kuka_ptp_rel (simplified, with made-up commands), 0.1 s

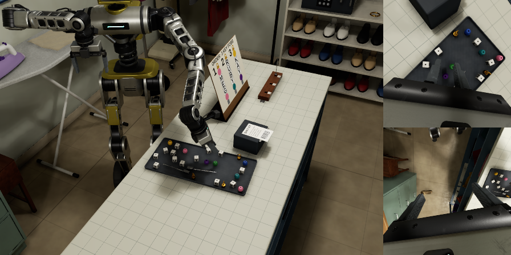R joints 118 29 -95 110 -64 90 -100, 357 -69 332, 0 0 -100, 0 100 0, 110. L joints 78 30 -96 38 -112 85 115, 569 426 84, -10 44 -89, 98 21 -1, 30. Torso joints 472. Base. Camera 1669 393 1113, -77 -4 -64, -2 100 -4

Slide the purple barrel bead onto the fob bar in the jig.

L: PTP_REL {A1 -0.88, A2 -1.85, A3 -0.22, A4 -1.86, A5 -0.32, A6 -1.22, A7 -1.12}
